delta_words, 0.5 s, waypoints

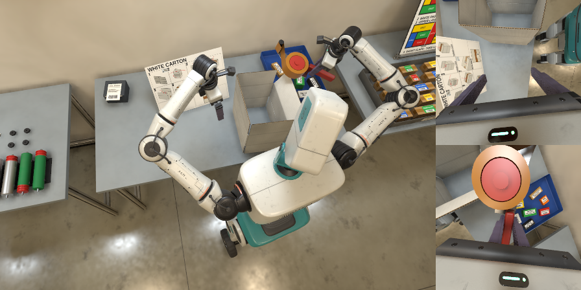R 456 917 813, -15 96 23, 42 -15 89, 22. L -7 866 592, 10 98 14, 41 9 -91, 128. Base. Camera 1264, 1 91 42, 100 -1 0

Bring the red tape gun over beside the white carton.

R right 20 down 20 away 5 tipnear 7 cw 41 tipleft 11 close 22 L right 1 up 1 tipaway 0 B499500500
